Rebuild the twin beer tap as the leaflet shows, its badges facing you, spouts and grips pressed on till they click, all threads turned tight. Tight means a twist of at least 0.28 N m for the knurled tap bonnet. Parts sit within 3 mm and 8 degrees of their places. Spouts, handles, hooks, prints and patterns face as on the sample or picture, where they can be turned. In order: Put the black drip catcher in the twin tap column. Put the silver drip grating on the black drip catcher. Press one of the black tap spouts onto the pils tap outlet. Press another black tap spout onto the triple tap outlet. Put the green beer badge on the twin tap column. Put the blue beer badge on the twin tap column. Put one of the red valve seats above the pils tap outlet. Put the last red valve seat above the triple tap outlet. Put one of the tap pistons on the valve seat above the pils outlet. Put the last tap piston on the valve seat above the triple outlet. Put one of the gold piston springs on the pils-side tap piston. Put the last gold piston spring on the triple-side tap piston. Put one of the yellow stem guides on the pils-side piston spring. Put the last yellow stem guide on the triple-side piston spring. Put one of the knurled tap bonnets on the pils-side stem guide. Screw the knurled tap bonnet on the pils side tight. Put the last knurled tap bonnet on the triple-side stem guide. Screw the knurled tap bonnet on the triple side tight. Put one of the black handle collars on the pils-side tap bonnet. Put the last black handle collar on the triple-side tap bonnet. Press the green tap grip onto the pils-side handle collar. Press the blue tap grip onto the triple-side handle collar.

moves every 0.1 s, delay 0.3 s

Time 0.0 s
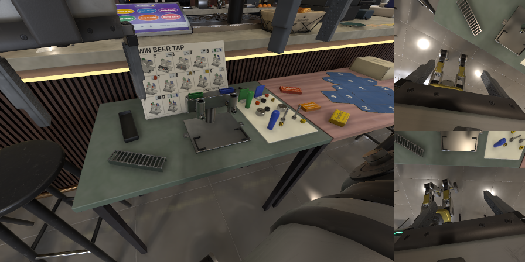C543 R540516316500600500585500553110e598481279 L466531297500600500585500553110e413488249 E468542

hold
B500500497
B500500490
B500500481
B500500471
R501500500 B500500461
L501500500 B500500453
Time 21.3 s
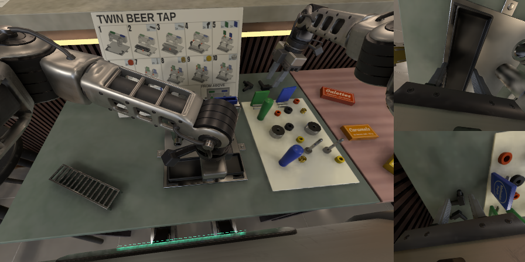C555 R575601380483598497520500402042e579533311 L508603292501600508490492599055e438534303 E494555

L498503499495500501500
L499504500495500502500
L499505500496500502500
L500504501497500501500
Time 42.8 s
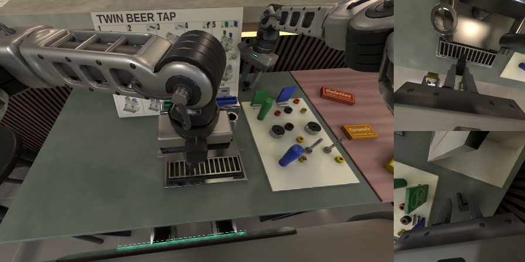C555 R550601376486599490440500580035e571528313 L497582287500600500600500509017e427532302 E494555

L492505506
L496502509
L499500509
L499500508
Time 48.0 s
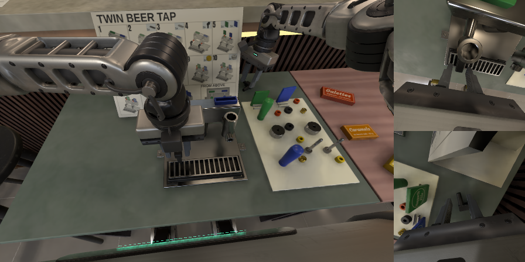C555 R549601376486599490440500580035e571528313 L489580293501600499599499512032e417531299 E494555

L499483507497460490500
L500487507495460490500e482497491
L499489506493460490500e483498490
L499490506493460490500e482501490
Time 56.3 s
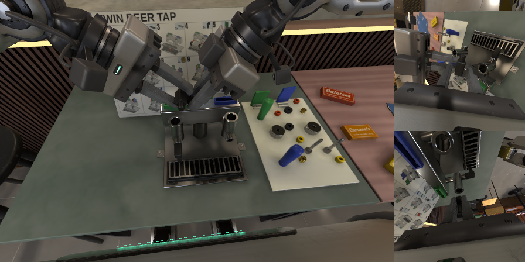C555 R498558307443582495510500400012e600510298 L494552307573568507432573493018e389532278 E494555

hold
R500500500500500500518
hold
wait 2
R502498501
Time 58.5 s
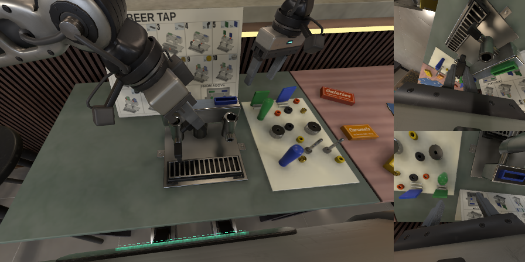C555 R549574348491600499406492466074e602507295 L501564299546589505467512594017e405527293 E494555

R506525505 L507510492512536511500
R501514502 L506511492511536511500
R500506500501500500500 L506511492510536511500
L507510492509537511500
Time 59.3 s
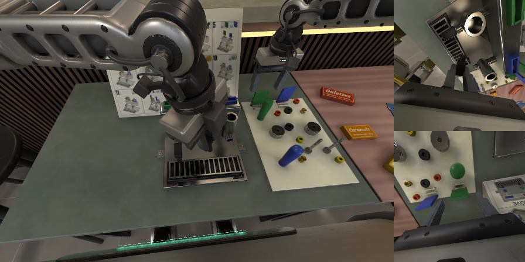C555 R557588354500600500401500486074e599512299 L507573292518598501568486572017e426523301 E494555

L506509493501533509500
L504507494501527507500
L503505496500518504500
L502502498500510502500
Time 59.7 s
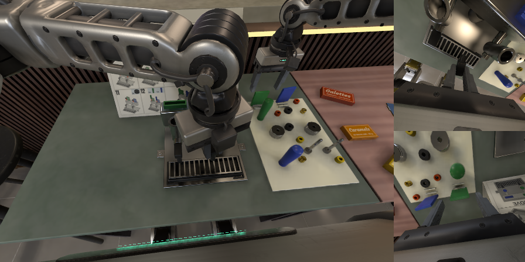C555 R557588354500600500401500486074e599512299 L510577289504600500596496527017e437523303 E494555

hold
L500500500
hold
hold
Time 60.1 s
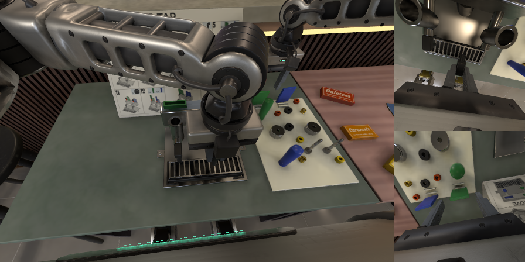C555 R557588354500600500401500486074e599512299 L510579288500600500600500509017e440523304 E494555

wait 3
L505503500500500500491
L511507501500500500491
L520513502500500500492
L525517503
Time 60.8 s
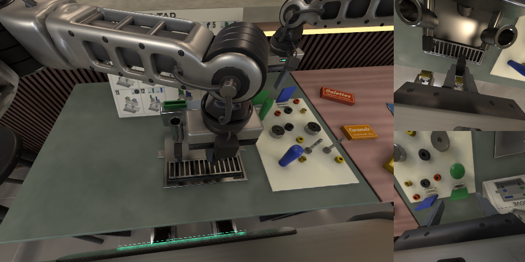C555 R557588354500600500401500486074e599512299 L511579288500600500600500509017e441523304 E494555

L523515504
L516510506
L508505508500500500500
L502502509
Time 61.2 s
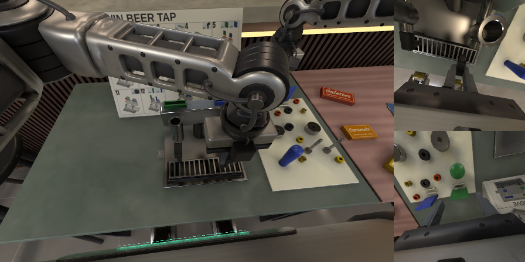C555 R557588354500600500401500486074e599512299 L520585289500600500600500509017e450526304 E494555

L499501508
L498500508
L499500507
L500500506
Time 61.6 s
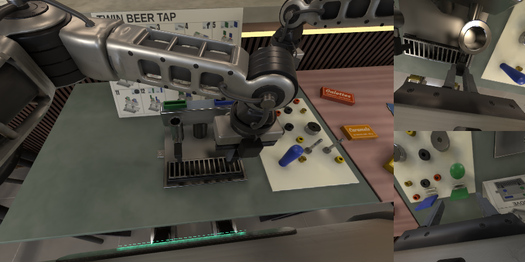C555 R557588354500600500401500486074e599512299 L522587292500600500600500509017e451527304 E494555

L500500503
hold
hold
L499500503
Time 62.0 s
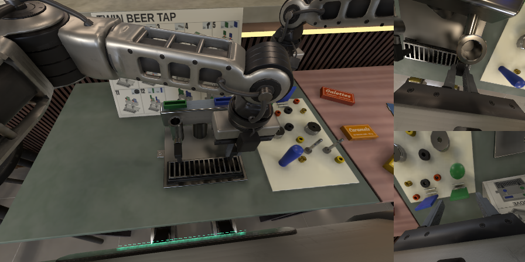C555 R557588354500600500401500486074e599512299 L522587295500600500600500509017e451527304 E494555

L499500507
L499500509
L499500512
L499500516
L498500519
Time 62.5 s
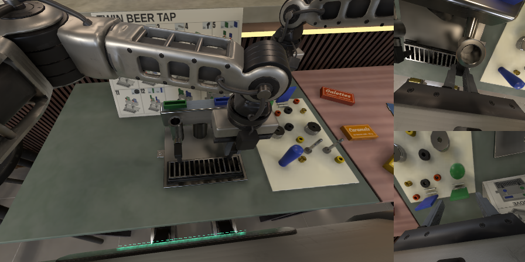C555 R557588354500600500401500486074e599512299 L522587296500600499600500509017e450527304 E494555

R500501502 L498500523
L498501525
L498501525
hold
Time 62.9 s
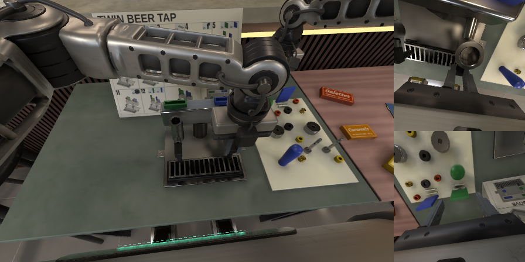C555 R557588354500600501401500486074e599512300 L522586297500600496600501508017e450528305 E494555

hold
hold
hold
L499501515
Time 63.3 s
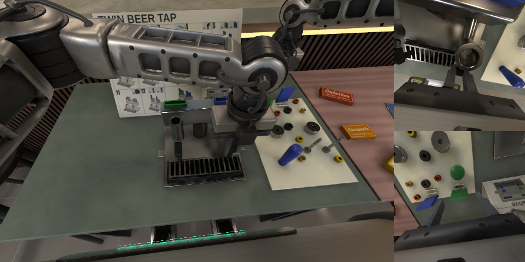C555 R557587355500600501401500486074e599512300 L522586297500600495600501508017e450528305 E494555

L500501505
L500500501
L500500499
L500500499
hold
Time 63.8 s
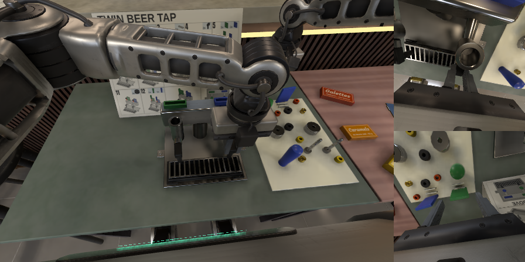C555 R557588354500600500401500486074e599512299 L522586296500600497600501509017e450527304 E494555

hold
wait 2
R500505500 L500500498502500500515
R500510501500501500500 L500499498
R500515501 L501494499
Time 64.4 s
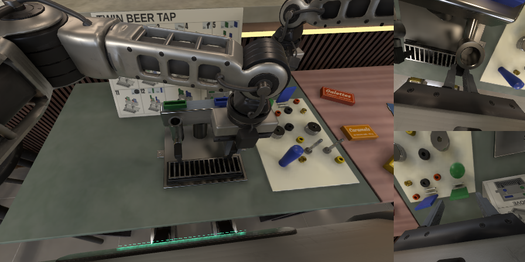C555 R557588354500600500401500486074e599512299 L522586296500600498600500509017e450527304 E494555

R500517501 L501486499
R500516500 L500473493
R500512500 L495464489
R500507500 L477469490500502500500
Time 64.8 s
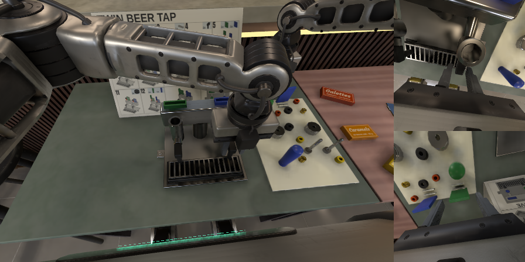C555 R557593355500600500401500487074e598515300 L522585295500600499600500509032e450526304 E494555

R500503500500500500472 L457480496500505500500
R499500500 L446488500500506500500
R499498500 L444491502500506501500
R500493502 L444492502500506501500
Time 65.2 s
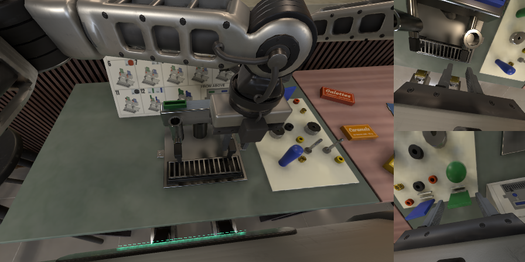C555 R557597355500600500401500487074e597516301 L515572292500600500600500507032e441519303 E494555

R501485504 L444492502499506500500
R499471506500496500500e498486498 L443492502499506500500e443499475
R496459506501491500500 L443492502499506501528
R486455501501479500500 L443492502500506501500
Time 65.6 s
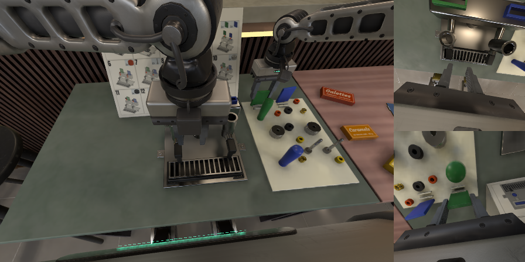C555 R557595355500600500401500487049e597515301 L492568292500600501600500498032e417519298 E494555

R477459494501468500500 L444492503500505501500
R470469488502461500500 L444492503500505500500
R468479484503459500500 L444491502500506500500
R466485482503458499500e493491501 L444491502500506501500
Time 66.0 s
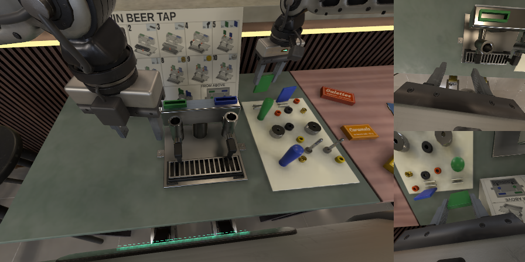C555 R553578356499600501406500465049e596508300 L468564293500600500599500490060e394520284 E494555

R466486481502458499500e490490503 L445492502499506501500
R466486481502458499500 L447493503499505501500
R467486481502458499500 L453493502500505501500
R467486481503458499500 L466495502
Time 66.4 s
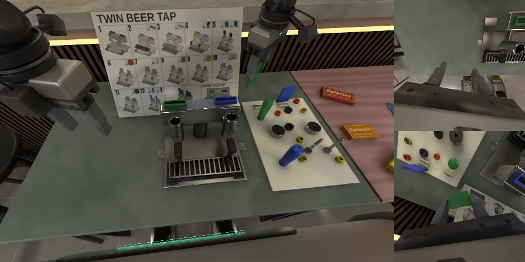C555 R539569349499600505443503418049e593504300 L444560295500600500598500481060e378522263 E494555

R467486482503458498500 L479496501500502500500
R467486482503458498500e483492505 L491498501
R466486481503458498500e482491505
R466486481503458497500e480492505
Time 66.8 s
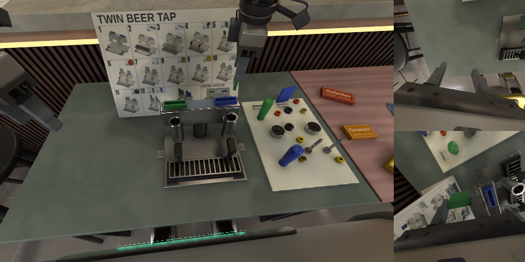C555 R525563341497600508502508400049e588502302 L427558295500600500597500476060e373524251 E494555

R467486481504458497500e478494506 L500500500
R467486481504458497500e478494505
R467485482504458496500 L500500500
R466485482504458496500
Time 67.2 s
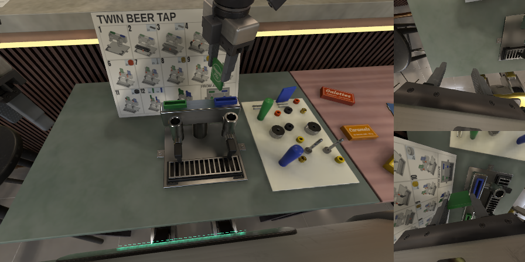C555 R510557333496599510560510421049e579498305 L425557295500600500597500475060e373524250 E494555

R467487482504459496500
R470495483504462496500
R475504486504468496500
R484511491502480497500
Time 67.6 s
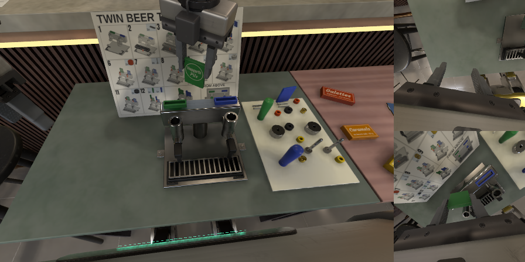C555 R496551326494599513595509471049e569496307 L425557296500600500597500475060e373524250 E494555

R494514496501492499500
R499510500e500501501
hold
hold
